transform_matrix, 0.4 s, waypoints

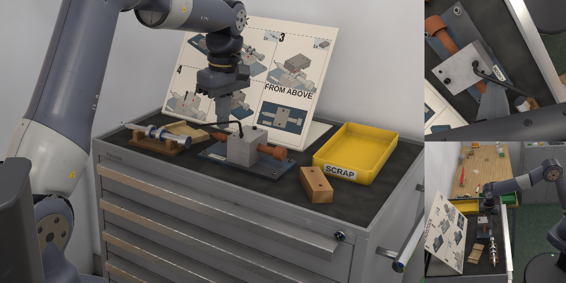R 451 -342 101, 2 -1 -100, -54 84 -2, 0. Base. Camera -567 -170 526, 90 -13 -42, -14 -99 2
matrix: -0.839 -0.544 0.023 0.451 -0.544 0.839 -0.011 -0.342 -0.013 -0.022 -1.000 0.101; gripper: 0.000
base: 0.000 0.000 0.000

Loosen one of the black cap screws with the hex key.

matrix: -0.844 -0.537 0.023 0.396 -0.537 0.844 -0.009 -0.361 -0.014 -0.020 -1.000 0.101
